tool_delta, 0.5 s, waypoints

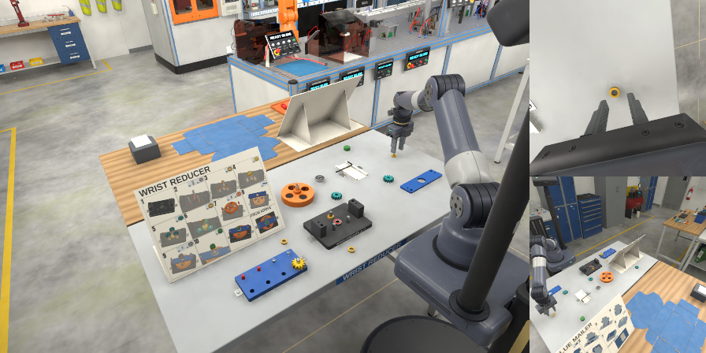R 518 793 1324, 0 100 -1, 86 0 51, 36. Base. Camera 834, -4 56 83, 100 8 0

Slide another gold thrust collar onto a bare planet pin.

R508495528500500499500 B500500500
